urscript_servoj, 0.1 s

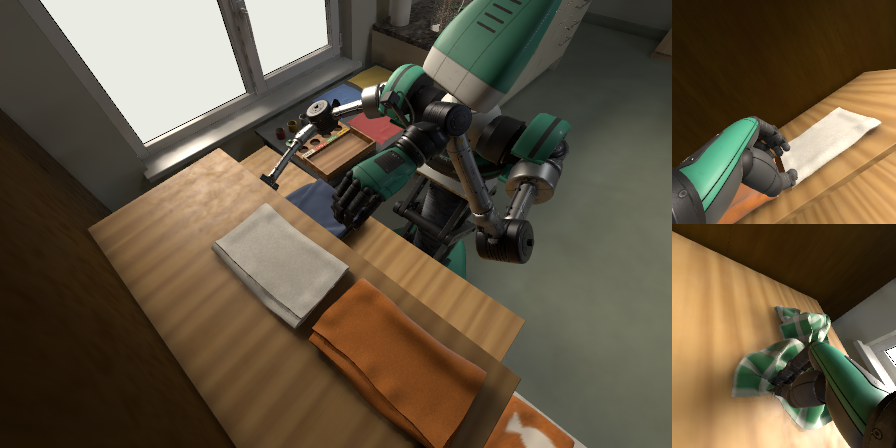R joints 57 58 -59 75 36 -57 64, 614 -465 17, 4 -2 -100, 79 -61 5, 0, tips 13 39 125, 22 49 125, 5 50 126, -13 47 122, -28 48 109. L joints 91 13 -33 96 32 -98 38, 586 38 514, 42 -18 -89, -89 10 -44, 28, tips 15 -25 124, 21 -68 125, 4 -68 126, -13 -69 121, -27 -71 109. Torso joints 223. Base. Camera 830 275 949, -39 -44 -81, -69 72 -6
servoj([0.9962, 1.0083, -1.0252, 1.3125, 0.6202, -1.0033, 1.1254]) # right
rq_move(255) # right
set_thumb([0.013, 0.039, 0.125]) # right
set_index([0.022, 0.049, 0.125]) # right
set_middle([0.005, 0.050, 0.126]) # right
set_ring([-0.013, 0.047, 0.122]) # right
set_little([-0.028, 0.048, 0.109]) # right
servoj([1.5945, 0.2269, -0.5676, 1.6696, 0.5519, -1.7168, 0.6663]) # left
rq_move(180) # left
set_thumb([0.015, -0.025, 0.124]) # left
set_index([0.021, -0.068, 0.125]) # left
set_middle([0.004, -0.068, 0.126]) # left
set_ring([-0.013, -0.069, 0.121]) # left
set_little([-0.027, -0.071, 0.109]) # left
set_torso([0.223])
set_base([0.000, 0.000, 0.0000])

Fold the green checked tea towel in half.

servoj([0.9978, 1.0304, -1.0190, 1.3504, 0.6057, -1.0203, 1.1375]) # right
set_thumb([0.021, 0.085, 0.097]) # right
set_index([0.018, 0.024, 0.111]) # right
set_middle([0.005, 0.036, 0.117]) # right
set_little([-0.028, 0.049, 0.109]) # right
servoj([1.5947, 0.2274, -0.5671, 1.6714, 0.5523, -1.7180, 0.6665]) # left
rq_move(179) # left
set_thumb([0.015, -0.024, 0.124]) # left
